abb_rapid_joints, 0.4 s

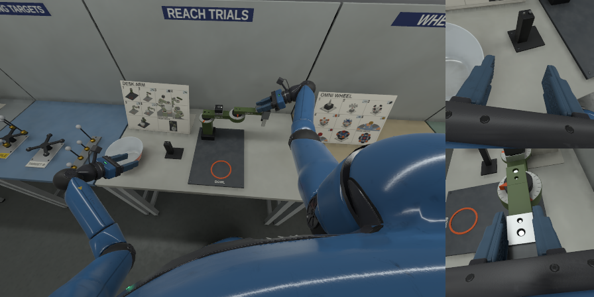R joints 37 52 45 60 -105 89, 657 -421 253, 35 78 -51, 91 -40 1, 34. L joints 23 17 94 -128 90 -65, 607 247 172, 50 -65 -57, -79 -61 0, 63. Torso joints 755. Base. Camera 98 -23 811, 55 -19 -81, -33 -94 0
T_ROB_R: MoveAbsJ [37.4,52.1,44.7,60.0,-104.9,88.7], vmax, fine, tool0;
T_ROB_R: g_MoveTo 33.8;
T_ROB_L: MoveAbsJ [22.9,16.9,93.7,-127.5,90.3,-64.7], vmax, fine, tool0;
T_ROB_L: g_MoveTo 62.6;
Set_torso [755.0];
Set_base [0.0,0.0,0.0];

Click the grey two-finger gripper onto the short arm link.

T_ROB_R: MoveAbsJ [37.4,52.1,45.7,60.0,-105.6,89.6], vmax, fine, tool0;
T_ROB_R: g_MoveTo 0.0;
T_ROB_L: MoveAbsJ [23.0,16.9,93.8,-127.5,90.4,-64.7], vmax, fine, tool0;
Set_base [0.2,0.0,0.0];
